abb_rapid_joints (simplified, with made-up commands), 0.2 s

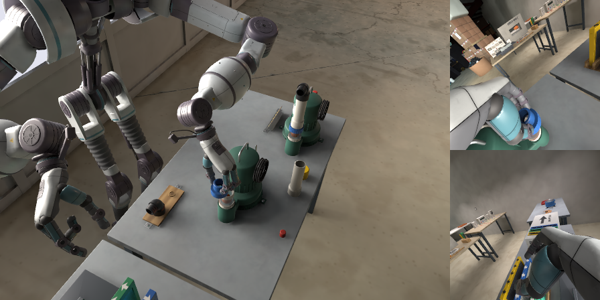R joints 21 66 3 127 22 -79 123, 663 -498 418, 74 21 -64, 27 -96 -1, 35, tips 21 20 153, 22 96 155, 9 55 93. L joints 91 27 -93 110 35 -83 90, 662 -59 204, 0 -1 -100, -100 -3 0, 32, tips 22 -32 153, 34 -84 155, 8 -85 154. Torso joints 514. Base. Camera 1171 -657 1125, -45 55 -70, 77 64 1
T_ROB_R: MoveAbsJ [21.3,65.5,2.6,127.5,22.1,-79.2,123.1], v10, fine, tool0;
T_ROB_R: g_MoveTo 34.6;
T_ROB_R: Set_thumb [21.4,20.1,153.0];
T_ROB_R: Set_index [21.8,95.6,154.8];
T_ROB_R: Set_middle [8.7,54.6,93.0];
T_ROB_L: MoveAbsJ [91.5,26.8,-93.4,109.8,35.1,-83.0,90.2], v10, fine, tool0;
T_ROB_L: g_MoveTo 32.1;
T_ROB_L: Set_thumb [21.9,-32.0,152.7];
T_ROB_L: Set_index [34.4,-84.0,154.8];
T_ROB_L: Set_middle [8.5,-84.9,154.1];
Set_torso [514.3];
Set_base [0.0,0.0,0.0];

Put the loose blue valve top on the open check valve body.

T_ROB_R: MoveAbsJ [21.4,65.6,2.6,127.5,22.2,-79.3,123.1], v10, fine, tool0;
T_ROB_R: g_MoveTo 35.2;
T_ROB_R: Set_thumb [21.6,19.9,153.1];
T_ROB_R: Set_middle [8.7,54.0,92.5];
T_ROB_L: MoveAbsJ [91.1,28.0,-92.9,109.5,34.9,-85.3,91.9], v150, fine, tool0;
T_ROB_L: g_MoveTo 17.3;
T_ROB_L: Set_thumb [23.6,-54.6,146.1];
T_ROB_L: Set_index [32.6,-71.0,151.6];
T_ROB_L: Set_middle [8.1,-72.8,150.1];
